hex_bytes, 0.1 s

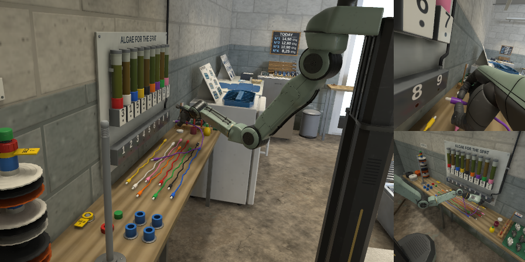R -75 516 1709, -46 81 35, 10 -35 93, 1, tips 22 41 129, 25 68 131, 8 54 76, -14 51 68. Camera 1400, 2 31 95, 100 -5 0

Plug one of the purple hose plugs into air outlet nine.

80482A83B7BD7DB85BFFF800800800800800800800800800800800800
